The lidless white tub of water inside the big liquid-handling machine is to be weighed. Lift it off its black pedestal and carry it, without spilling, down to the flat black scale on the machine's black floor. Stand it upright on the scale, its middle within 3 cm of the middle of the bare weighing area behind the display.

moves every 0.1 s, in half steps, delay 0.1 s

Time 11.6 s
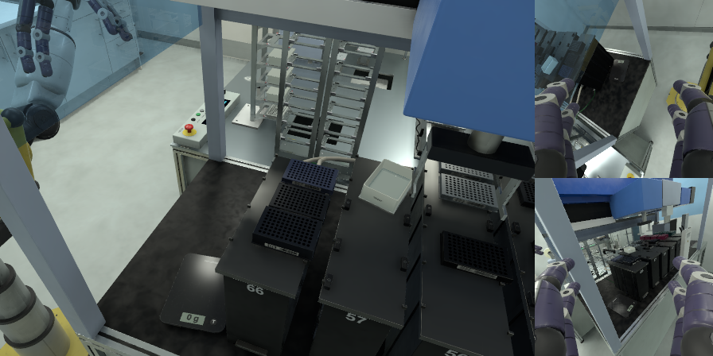C541 R392595316588507547545518413202t529383735i529616735m471616735r471384735e294690220 L388593470536573442408540493202t530617735i529383734m471383734r471617734e323597611

hold
R500498500
R500494500e490490497 L500502500e501498504
R500488500e485480495 Le502494506
R498480501e483474495 Le503490508
R500474500e485468495 Le503488509
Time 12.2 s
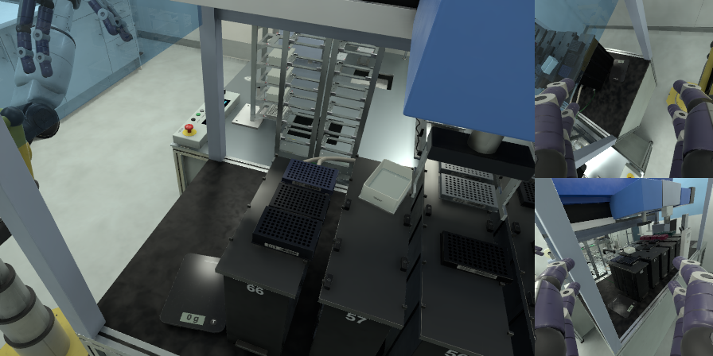C541 R392594316588507547545518413202t529383735i529616735m471616735r471384735e292687220 L388593470536573442408540493202t530617735i529383734m471383734r471617734e323596612

R500468500e486464497 Le504486511
R499464498e488460496 L500502500e505484513
R500462500e489458498 Le507482514
R500460500e490456497 Le507480514
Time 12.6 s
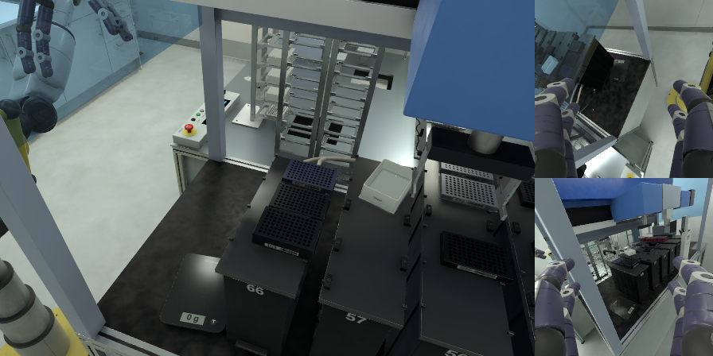C541 R392587316588507547545518413202t529383735i529616735m471616735r471384735e289679219 L388593470536573442409540493202t530617735i529383734m471383734r471617734e324593615

R500456500e490452497 Le507478514
R500458500e490452497 Le507480514
R500456500e490452497 Le509480514
R500460500e493456498 Le509480512
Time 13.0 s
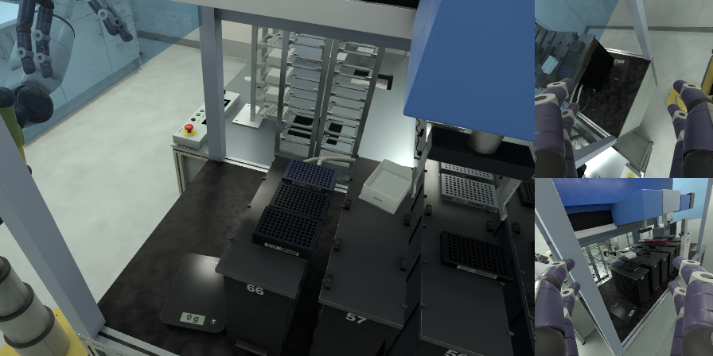C541 R392578316588507547545518413202t529383735i529616735m471616735r471384735e288668218 L388593470536573442409540492202t530617735i529383734m471383734r471617734e326589618

R500460500e493458498 Le509480512
R500462500e490460497 L500498500e509480512
R500466500e490464497 Le508482510
R500474500e493470498 Le507486508
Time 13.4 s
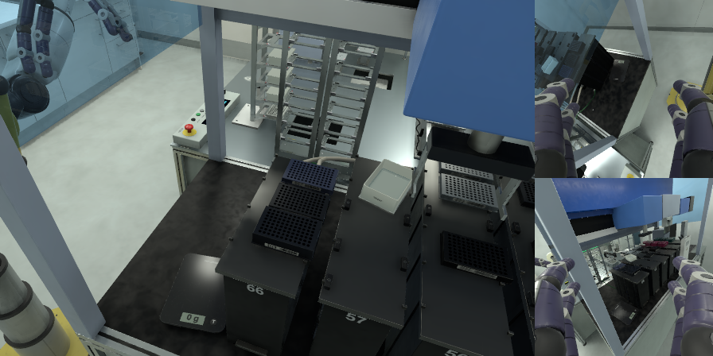C541 R392569316588507547545518413202t529383735i529616735m471616735r471384735e286660218 L388593470536573442409540492202t530617735i529383734m471383734r471617734e328585620

R500478500e493476498 Le505488507
R500482500e493480498 L500498500
R499488498e496486499
Re497498499
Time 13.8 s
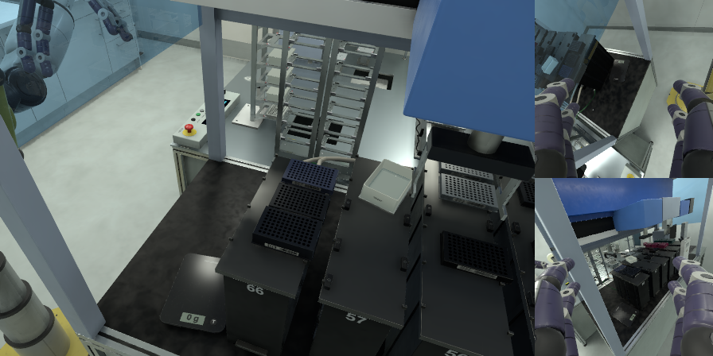C541 R392565316588507547545518413202t529383735i529616735m471616735r471384735e285656218 L388593470536573442408540493202t530617735i529383734m471383734r471617734e329583621

hold
hold
hold
hold
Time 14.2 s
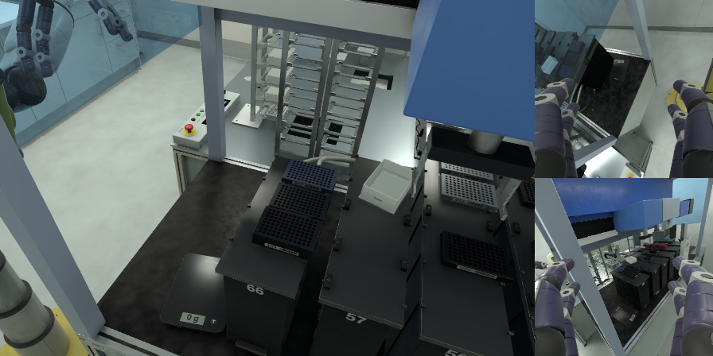C541 R392565316588507547545518413202t529383735i529616735m471616735r471384735e285656218 L388593470536573442408540493202t530617735i529383734m471383734r471617734e329583621

L499502503500502500500t500492500i500509500m500509500r500491500
L498504505503506501500t500488500i500512500m500512500r500488500
R501500502 L497508510505514502500t500489500i500511500m500511500r500489500
L498510513508520504500t500492500i500511500m500511500r500489500
L499518520510528503500t500494500i500511500m500511500r500489500
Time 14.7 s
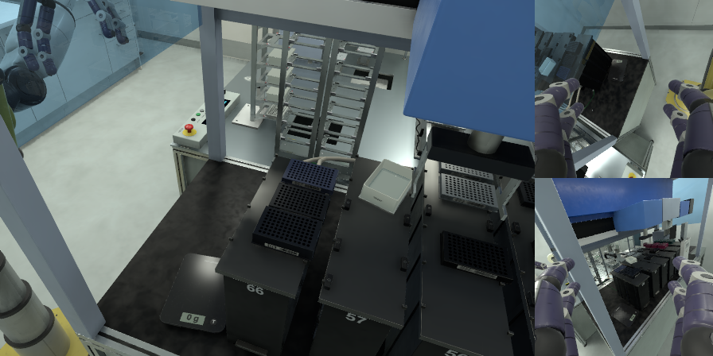C541 R392565316588507547545518413202t529383735i529616735m471616735r471384735e285656218 L387594472532575442408539500182t530604735i529396735m471396735r471604735e332586622

L501524525512532504500t500495500i500511500m500511500r500489500
L502532529514534503500t500494500i500511500m500511500r500489500
L507538531514536503500t500493500i500510500m500510500r500490500
L515548535511536502500t500492500i500504500m500504500r500496500
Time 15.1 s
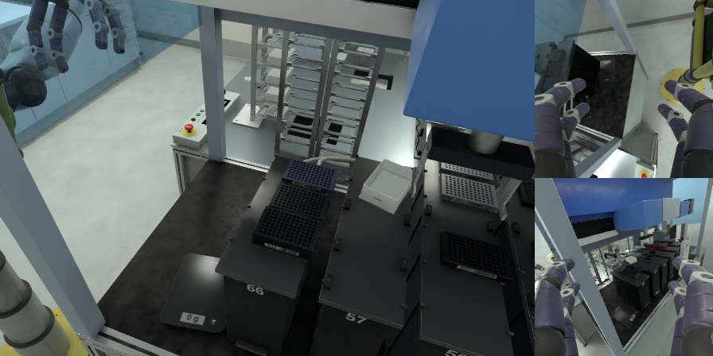C541 R392565316588507547545518413202t529383735i529616735m471616735r471384735e285656218 L387600477517580442410537524160t530596735i529410735m471410735r471590735e342593623

L523560541510536503500t500491500i500503500m500503500r500497500
L534572541505532502500t500501500i500504500m500504500r500496500
L544584539501528502500t500492501i500520500m500520500r500480500
L553590534497520503500t500496500i500501500m500501500r500499500
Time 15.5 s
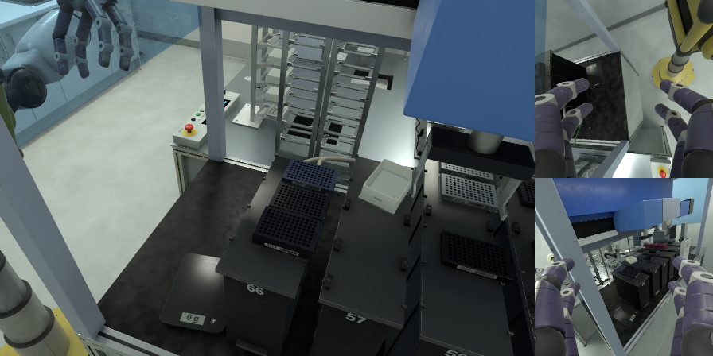C541 R392565316588507547545518413202t529383735i529616735m471616735r471384735e285656218 L392613485502581442419536547148t530590735i529416735m471416735r471584735e353610627

L559592528493512505500t500490500i500507501m500507501r500493501
L561588516489502504500t500500499i500490500m500490500r500510500
L560582506487496505500
L557574498485490505500i500493499m500493499r500507499
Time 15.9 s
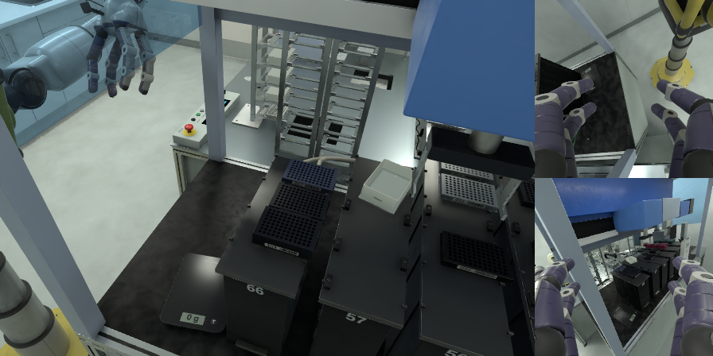C541 R392565316588507547545518413202t529383735i529616735m471616735r471384735e285656218 L403631489494576435422537550137t530582735i529420735m471420735r471580735e363640628

L556570490483488506500e531650480
L558570483479484508500e525658470
L561572476477482506500e509656465
L561574467475480507500e493652462
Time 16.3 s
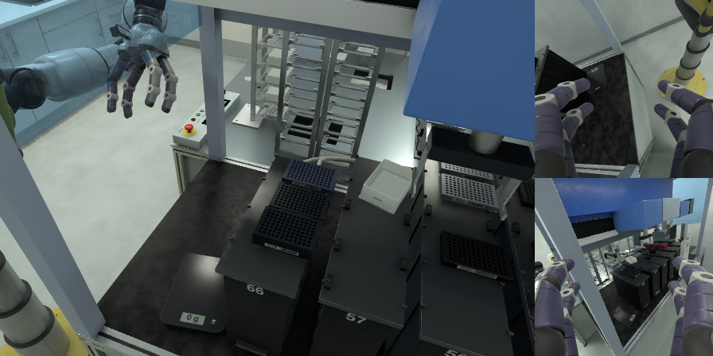C541 R392565316588507547545518413202t529383735i529616735m471616735r471384735e285656218 L415645486495565424416539538143t530584735i529416735m471416735r471585735e368673622

L558572460473476508500e481646458
L556566456471476508500e470634458
L552560451470474506500
L549556446470474506500
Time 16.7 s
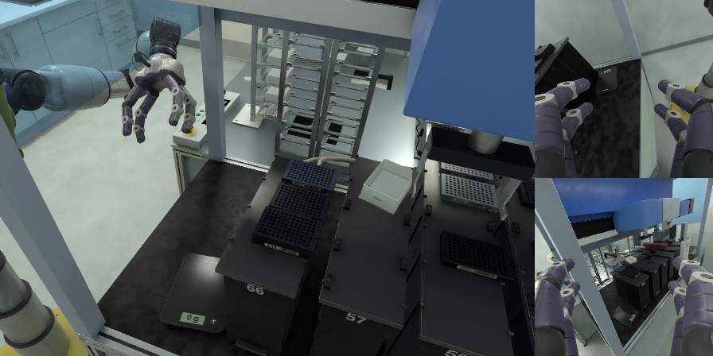C541 R392565316588507547545518413202t529383735i529616735m471616735r471384735e285656218 L427659477503548412409539518143t530584735i529415735m471415735r471585735e363700613

L547552441470474505500
L544548439470474505500
L543548436468474505500
L539546433467474503500
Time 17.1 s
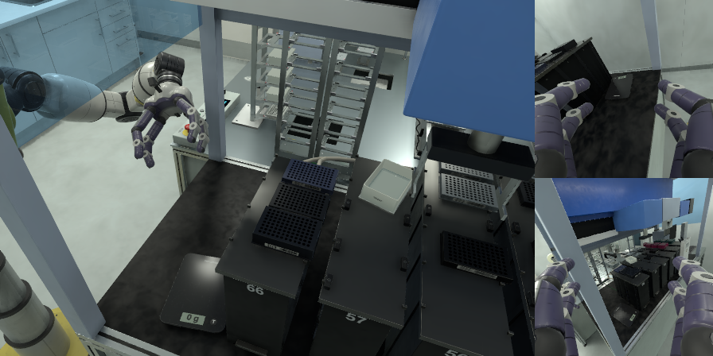C541 R392565316588507547545518413202t529383735i529616735m471616735r471384735e285655218 L437669464516529406406535495143t530584735i529415735m471415735r471585735e354722602

L539544426467476502500
L536542423467476502500
L535540421468474501500
L531538421468476501500
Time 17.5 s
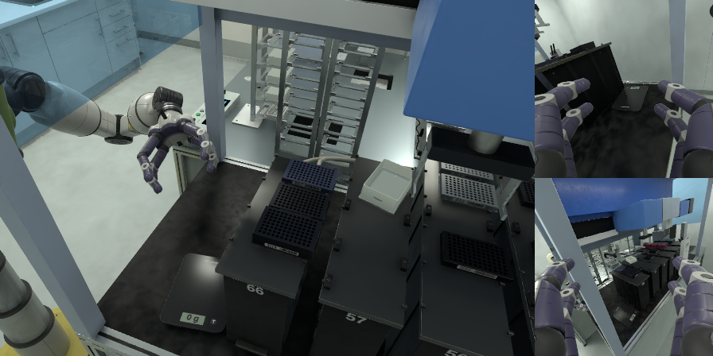C541 R392565316588507547545518413202t529383735i529616735m471616735r471384735e285655218 L446677449530508405408529473143t530584735i529415735m471415735r471585735e345742584

L526530431472480499500
L521524441478484499500
L515516460485486499500
L508510476491492499500
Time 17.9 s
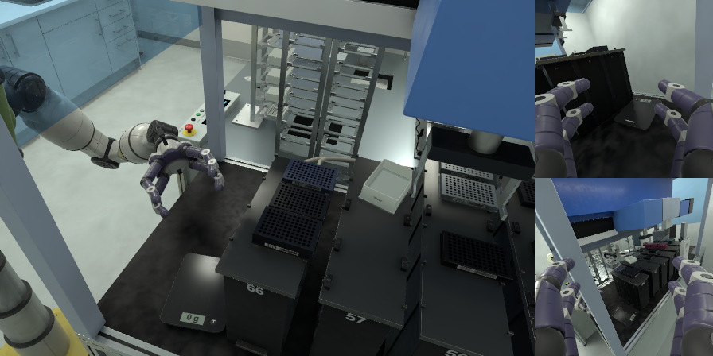C541 R392565316588507547545518413202t529383735i529616735m471616735r471384735e285655218 L452682435541491409412523458143t530584735i529415735m471415735r471585735e336756567

L502506489496496501500
hold
hold
L501498502500500500500
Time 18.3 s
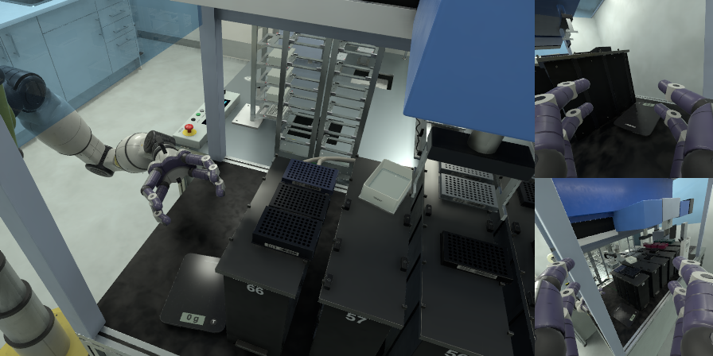C541 R392565316588507547545518413202t529383735i529616735m471616735r471384735e285656218 L453683433544489411414522455143t529584735i529415735m471415735r471585735e335757564

hold
L500500500
L502498499
L507492502498500501500
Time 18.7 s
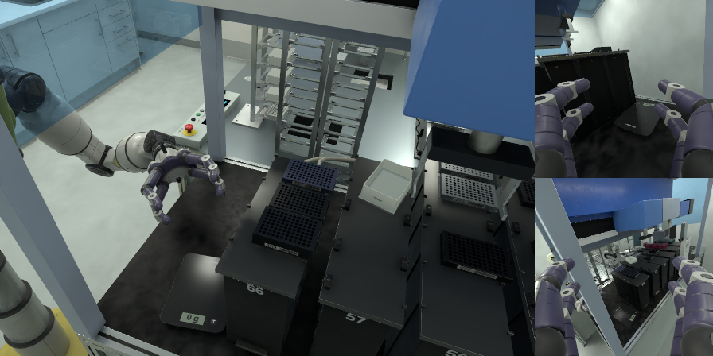C541 R392565316588507547545518413202t529383735i529616735m471616735r471384735e285656218 L453682433544488411414522455143t530584735i529415735m471415735r471585735e335757564

L515482505497498503500
L526466508496496506500
L538448510493496509500
L550430514491494510500
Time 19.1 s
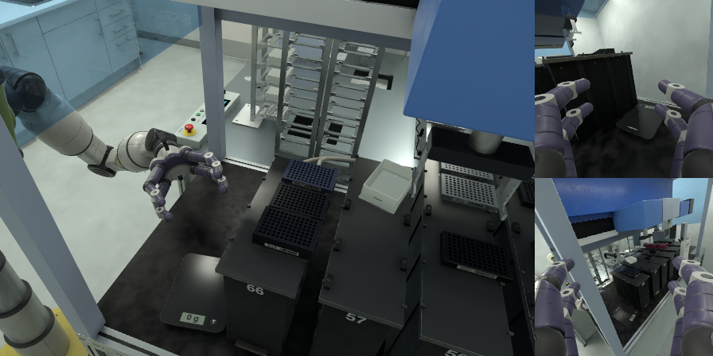C541 R392565316588507547545518413202t529383735i529616735m471616735r471384735e285656218 L457677434546487412414518453143t529584735i529415735m471415735r471585735e341757562

L557418516490492508500e574496463
L556410514492490507500e578496452
L554412508493488505500
L553408506494484502500
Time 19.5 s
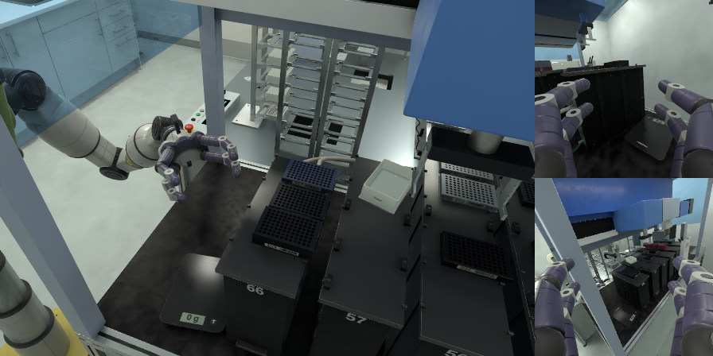C541 R392565316588507547545518412202t529383735i529616735m471616735r471384735e285655218 L468660437550485415415509448143t530584735i529415735m471415735r471585735e358755554

L555406504496482499500
L552406498499480498500e589482429
L556408495504478494500e596472425
L560412489511476494500e603458433
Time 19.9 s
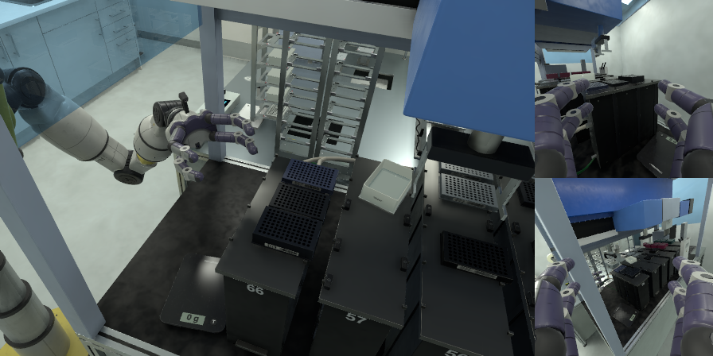C541 R392565316588507547545518412202t529383735i529616735m471616735r471384735e285655218 L480641437560484421421509439143t530584735i529415735m471415735r471585735e377750542

L567416486516476492500e612442440
L573424484521476494500
L580434481525478497500
L589442481526480501500e607402467
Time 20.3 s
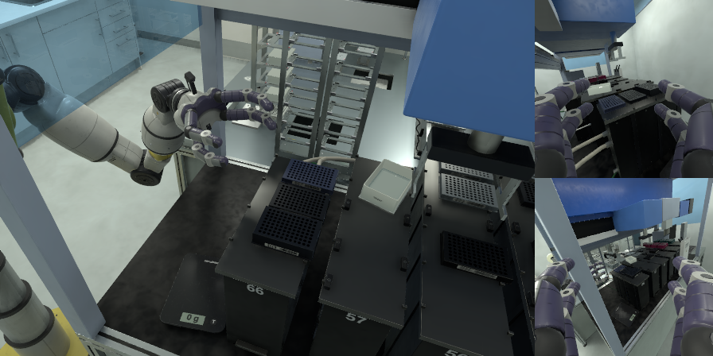C541 R392565316588507547545518412202t529383735i529616735m471616735r471384735e285655218 L495625435571490430433521429143t530584735i529415735m471415735r471585735e401735533

L594454477525482504500e597402467
L599464473522486507500e584408463
L600478470517488511500e570416460
L601488468509492514500e556428454
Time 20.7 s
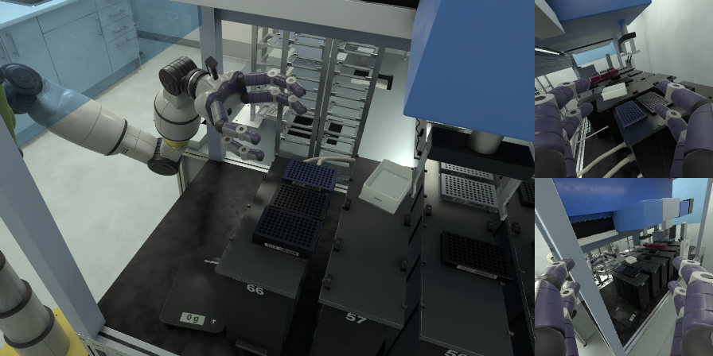C541 R392565316588507547545518412202t529383735i529616735m471616735r471384735e285655218 L515616430578504437439530427143t530584735i529415735m471415735r471585735e419715525

L602494465504494516500e547436447
L602502463498494518500e536448442
L601508461492494520500e529456439
L596516461488494519500e522462437
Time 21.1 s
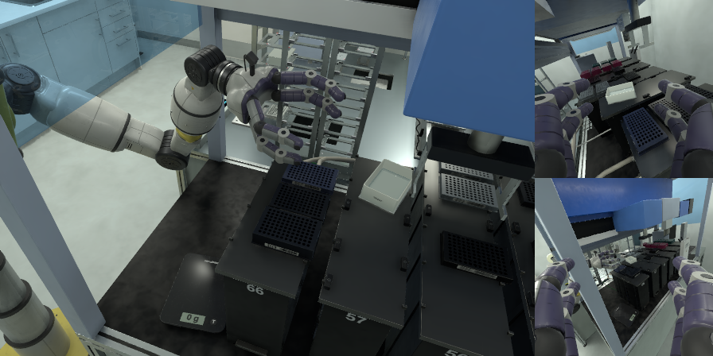C541 R392565316588507547545518412202t529383735i529616735m471616735r471384735e285655218 L537615423579515440438524425143t530584735i529415735m471415735r471585735e428702514

L594518460484494521500e517468436
L581520464483494517500e511476443
L566518470484496514500e506484453
L546514479488496509500
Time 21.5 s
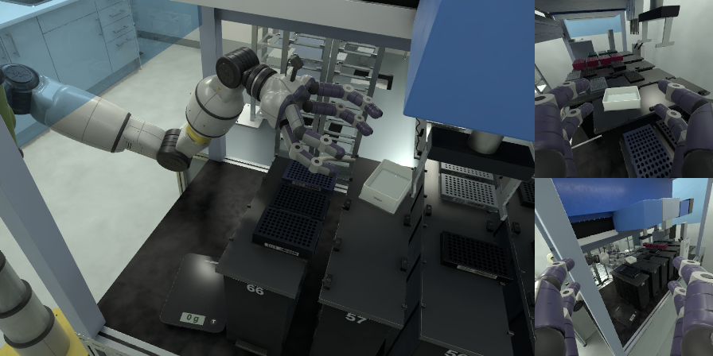C541 R392565316588507547545518412202t529383735i529616735m471616735r471384735e285655218 L555619415577521440437506422143t530584735i529415735m471415735r471585735e431695503

L528510488493496505500
L510508492
hold
hold
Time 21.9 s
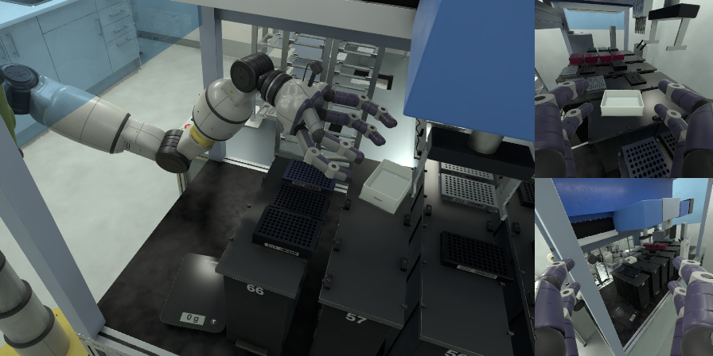C541 R392565316588507547545518413202t529383735i529616735m471616735r471384735e285656218 L560620412577521440438500421143t530584735i529415735m471415735r471585735e431694500

L500502500
L502502499
L507504495498500501500
L514508491
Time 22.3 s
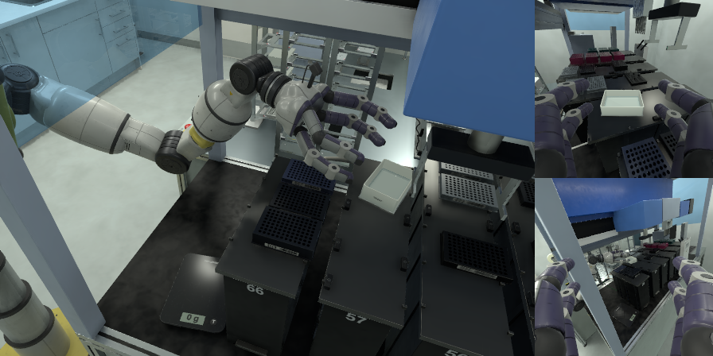C541 R392565316588507547545518413202t529383735i529616735m471616735r471384735e285656218 L560621412577521440439500421143t530584735i529415735m471415735r471585735e431695500

L524514483
L534522477
L541526472499498498500e498498477
L541528472e497500474
